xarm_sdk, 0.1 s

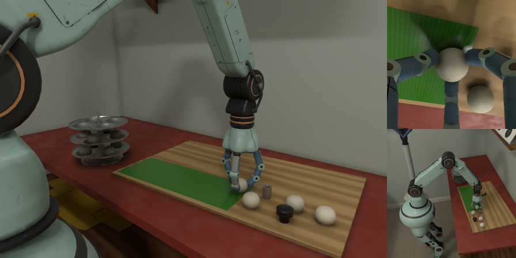R 505 -23 37, -1 0 -100, -21 -98 0, 36, tips 0 -25 147, 23 13 147, -22 13 147. Base. Camera -78 -383 362, 72 64 -26, 66 -75 -1
arm.set_servo_cartesian([505.5, -23.5, 37.2, 179.9, 0.5, -12.2])
arm.set_gripper_position(214)
arm.move_thumb(0.0, -25.1, 147.0)
arm.move_index(22.9, 13.3, 146.9)
arm.move_middle(-22.5, 13.0, 147.0)
base.move(0.0, 0.0, 0.0)

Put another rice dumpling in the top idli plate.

arm.set_servo_cartesian([505.6, -23.0, 38.0, 179.9, 0.5, -12.2])
arm.set_gripper_position(113)
arm.move_thumb(0.0, -16.9, 143.2)
arm.move_index(12.0, 6.5, 142.0)
arm.move_middle(-11.4, 7.0, 142.0)
base.move(0.0, 0.1, 0.0)
